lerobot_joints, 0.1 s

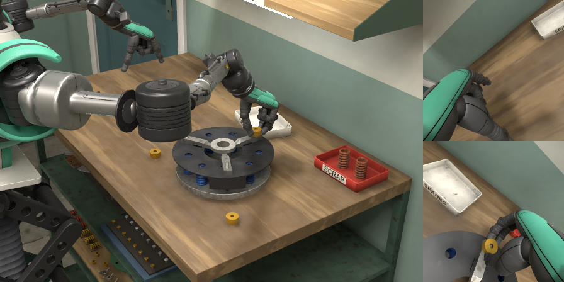R joints 109 62 -106 104 65 -59 53, 573 -262 93, -2 0 -100, 100 -4 -2, 18, tips 13 30 123, 23 65 125, 6 62 124, -10 42 56, -22 41 51. L joints 76 56 -60 126 53 -89 62, 485 154 147, 0 -1 -100, -100 0 0, 72, tips 16 13 123, 15 -106 124, 6 -43 74, -10 -40 66, -22 -39 59. Torso joints 237. Base. Camera -248 -1308 796, 48 73 -48, 83 -55 0
{"right_j1.pos": 108.9, "right_j2.pos": 61.9, "right_j3.pos": -105.9, "right_j4.pos": 104.4, "right_j5.pos": 65.4, "right_j6.pos": -58.8, "right_j7.pos": 53.3, "right_grip.pos": 19, "right_thumb_x.pos": 13.4, "right_thumb_y.pos": 30.0, "right_thumb_z.pos": 123.5, "right_index_x.pos": 23.3, "right_index_y.pos": 64.7, "right_index_z.pos": 124.7, "right_middle_x.pos": 5.6, "right_middle_y.pos": 62.4, "right_middle_z.pos": 124.5, "right_ring_x.pos": -9.8, "right_ring_y.pos": 41.8, "right_ring_z.pos": 56.4, "right_little_x.pos": -21.6, "right_little_y.pos": 40.9, "right_little_z.pos": 51.1, "left_j1.pos": 76.0, "left_j2.pos": 55.7, "left_j3.pos": -60.2, "left_j4.pos": 125.6, "left_j5.pos": 53.3, "left_j6.pos": -89.4, "left_j7.pos": 61.8, "left_grip.pos": 75, "left_thumb_x.pos": 15.6, "left_thumb_y.pos": 12.6, "left_thumb_z.pos": 122.6, "left_index_x.pos": 15.3, "left_index_y.pos": -105.5, "left_index_z.pos": 123.8, "left_middle_x.pos": 6.2, "left_middle_y.pos": -43.5, "left_middle_z.pos": 74.2, "left_ring_x.pos": -9.6, "left_ring_y.pos": -40.3, "left_ring_z.pos": 66.4, "left_little_x.pos": -21.7, "left_little_y.pos": -39.4, "left_little_z.pos": 59.3, "t1.pos": 237.1, "forward.pos": 0.0, "left.pos": 0.0, "turn_left.pos": 0.0}

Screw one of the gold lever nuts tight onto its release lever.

{"right_j1.pos": 107.7, "right_j2.pos": 53.6, "right_j3.pos": -104.9, "right_j4.pos": 102.8, "right_j5.pos": 57.7, "right_j6.pos": -78.5, "right_j7.pos": 85.9, "right_grip.pos": 4, "right_thumb_x.pos": 17.4, "right_thumb_y.pos": 42.7, "right_thumb_z.pos": 119.5, "right_index_x.pos": 22.3, "right_index_y.pos": 57.6, "right_index_z.pos": 122.8, "right_middle_x.pos": 6.3, "right_middle_y.pos": 56.3, "right_middle_z.pos": 122.4, "right_ring_x.pos": -9.8, "right_ring_y.pos": 43.7, "right_ring_z.pos": 55.5, "right_little_x.pos": -21.2, "right_little_y.pos": 41.0, "right_little_z.pos": 51.0, "left_j1.pos": 76.0, "left_j2.pos": 55.6, "left_j3.pos": -60.2, "left_j4.pos": 125.5, "left_j5.pos": 53.3, "left_j6.pos": -89.3, "left_j7.pos": 61.7, "left_grip.pos": 75, "left_thumb_x.pos": 15.6, "left_thumb_y.pos": 12.5, "left_thumb_z.pos": 122.6, "left_index_x.pos": 15.7, "left_index_y.pos": -105.9, "left_index_z.pos": 123.5, "left_middle_x.pos": 6.2, "left_middle_y.pos": -43.5, "left_middle_z.pos": 74.3, "left_ring_x.pos": -9.6, "left_ring_y.pos": -40.6, "left_ring_z.pos": 66.1, "left_little_x.pos": -21.5, "left_little_y.pos": -39.4, "left_little_z.pos": 58.7, "t1.pos": 237.0, "forward.pos": 0.0, "left.pos": 0.0, "turn_left.pos": 0.0}
